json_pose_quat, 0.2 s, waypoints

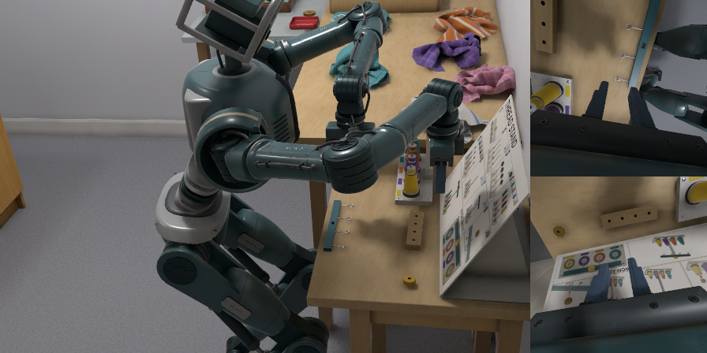R 477 -182 164, 0 0 -100, 11 99 0, 29. L 288 -37 112, -1 -9 -100, -99 14 0, 32. Base. Camera 290 -1539 1021, -12 85 -52, 99 8 -9
{"right": {"position": [0.477, -0.182, 0.164], "rotation": [0.001, 0.055, 0.998, -0.001], "gripper": 0.029}, "left": {"position": [0.288, -0.037, 0.112], "rotation": [0.036, 0.655, -0.754, 0.031], "gripper": 0.032}, "base": [0.000, 0.000, 0.000]}

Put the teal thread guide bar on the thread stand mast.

{"right": {"position": [0.477, -0.181, 0.164]}, "left": {"position": [0.262, -0.071, 0.085], "rotation": [0.017, 0.659, -0.752, 0.016]}}
